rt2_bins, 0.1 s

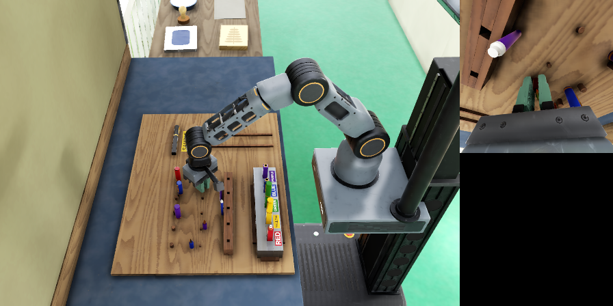R 561 84 36, 1 0 -100, 70 71 0, 11. Base. Camera 466 934 1088, 0 -68 -73, -100 0 -1

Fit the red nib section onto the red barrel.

0 128 128 131 128 128 129 233 128 128 128
